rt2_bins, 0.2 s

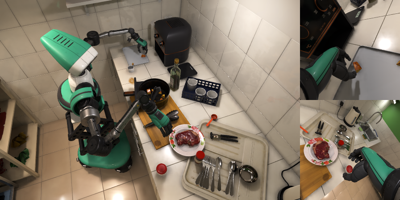R 391 -532 262, -1 0 -100, 55 -84 0, 54, tips 15 12 124, 21 81 126, 4 81 126, -12 82 122, -27 84 109. L 605 399 51, -1 0 -100, -78 62 1, 27, tips 15 -18 124, 15 -76 125, 7 -43 73, -10 -40 65, -22 -39 59. Base. Camera 171 -998 1123, 20 60 -77, 93 -36 -4

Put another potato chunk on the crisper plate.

0 128 128 128 128 128 128 111 128 128 128 128 128 128 128 128 128 128 128 128 128 128 128 126 126 112 128 128 128 176 128 130 128 128 126 128 127 128 129 127 128 128 128 128 128 128 128 128
